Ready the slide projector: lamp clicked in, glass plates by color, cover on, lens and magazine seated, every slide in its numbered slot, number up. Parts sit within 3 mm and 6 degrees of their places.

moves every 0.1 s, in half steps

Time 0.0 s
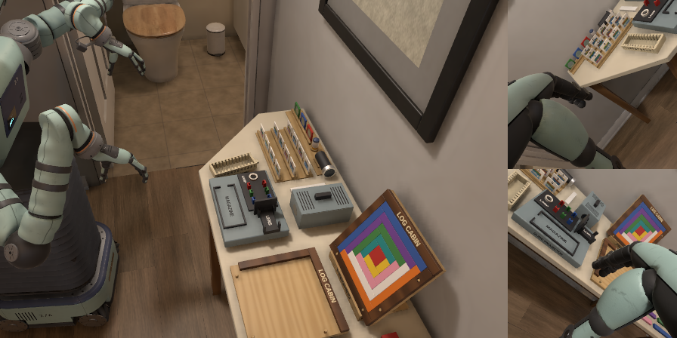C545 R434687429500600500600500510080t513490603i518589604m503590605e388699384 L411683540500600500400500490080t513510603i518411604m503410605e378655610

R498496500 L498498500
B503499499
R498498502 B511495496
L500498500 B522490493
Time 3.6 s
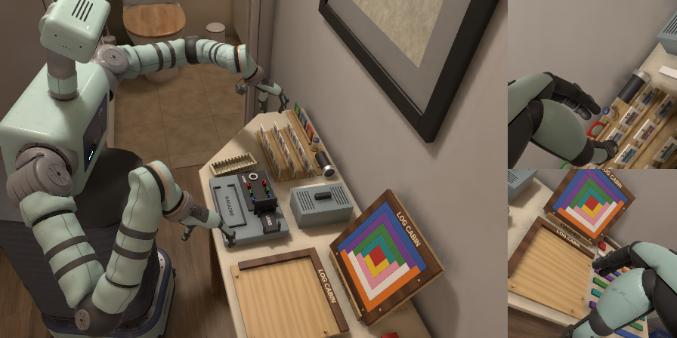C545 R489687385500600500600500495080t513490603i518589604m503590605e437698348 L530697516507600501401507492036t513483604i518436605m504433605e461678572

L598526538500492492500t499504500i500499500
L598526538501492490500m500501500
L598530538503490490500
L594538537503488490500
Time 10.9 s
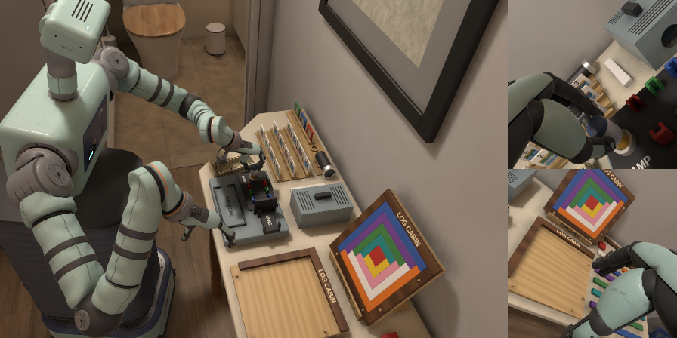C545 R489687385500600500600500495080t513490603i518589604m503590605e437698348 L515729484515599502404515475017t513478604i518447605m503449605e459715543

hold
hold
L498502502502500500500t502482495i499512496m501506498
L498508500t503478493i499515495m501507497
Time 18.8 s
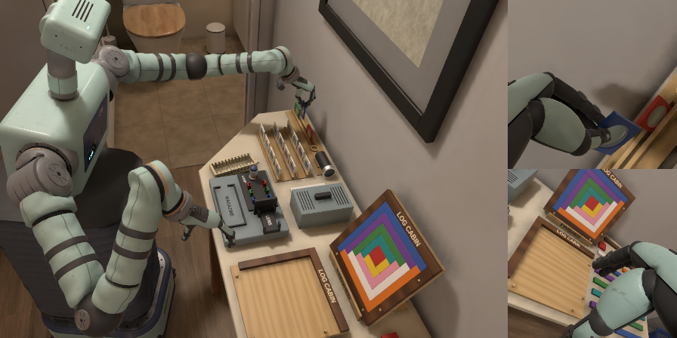C545 R489687385500600500600500495080t513490603i518589604m503590605e437698348 L559718555506600500400506496002t513468604i517454605m504453605e461691567

L474488434496534502500e496502504
L468494422496536502500
L463496414496536502500
L461498408496536502500
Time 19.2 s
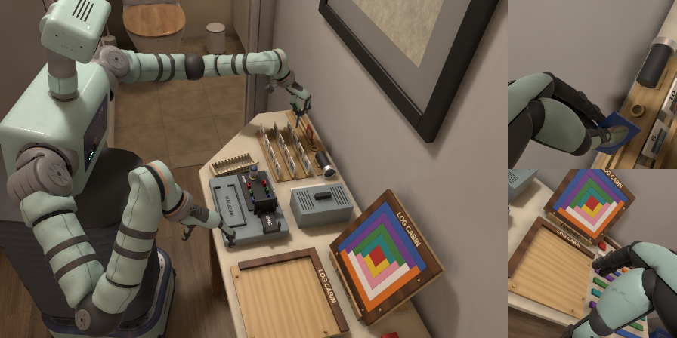C545 R489687385500600500600500495080t513490603i518589604m503590605e437698348 L552717539505600496403506522002t513468604i518454605m504453605e460693568

L463498406498536504500
L463498406498536504500
L463498406496536502500
L461498406496536502500
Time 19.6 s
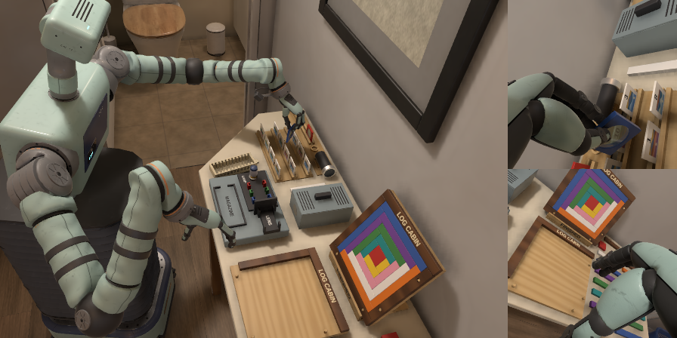C545 R489687385500600500600500495080t513490603i518589604m503590605e437698348 L545717518502600494412505547002t513468604i518454605m504453605e461695564

L461498406496536504500
L463498406496534504500
L463496408498534502500
L463496408498536502500
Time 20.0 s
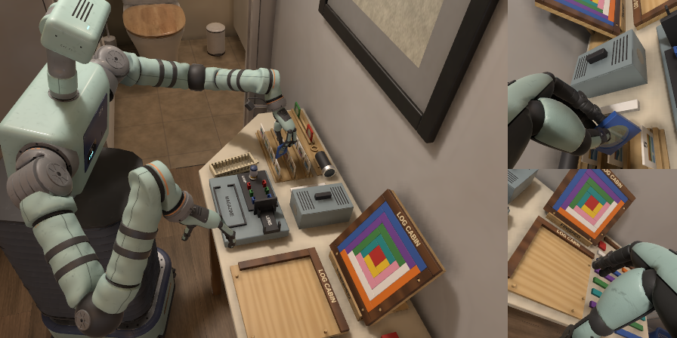C545 R489687385500600500600500495080t513490603i518589604m503590605e437698348 L537717498498600493427504569002t513468604i518454605m504453605e464697558

L463498408496536502500
L463496408496536502500
L461496408498536502500
L463496410498534502500e520506437
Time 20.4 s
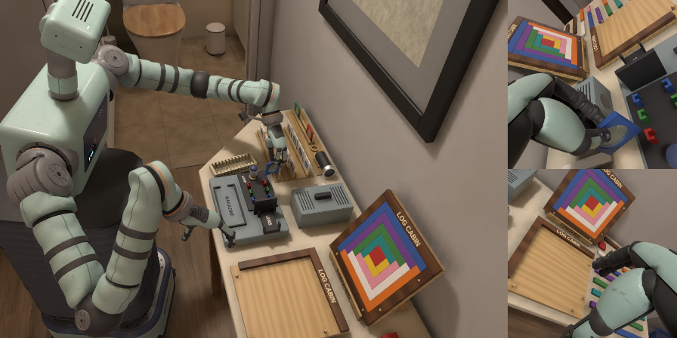C545 R489687385500600500600500495080t513490603i518589604m503590605e437698348 L529717477495600492449504586002t513468604i518454605m504453605e469698548

L465498412496534502500
L470506426496532502500
L479518453498526502500
L487522475498518502500
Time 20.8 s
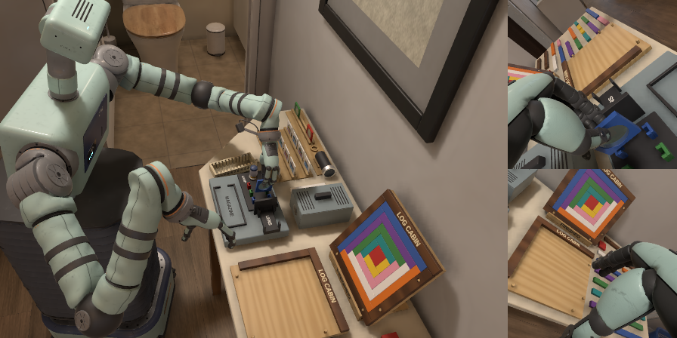C545 R489687385500600500600500495080t513490603i518589604m503590605e437698348 L523719462492599492468505595002t513468604i518454605m504453605e471699536

hold
L496500502
hold
L498496502
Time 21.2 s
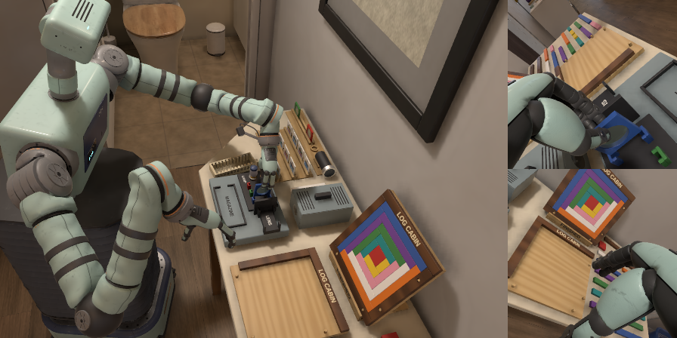C545 R489687385500600500600500495080t513490603i518589604m503590605e437698348 L522721460491599491474506596002t513468604i518454605m504453605e471700535

L498498502
L498502504498496502500
L498504506496496504500
L498504504
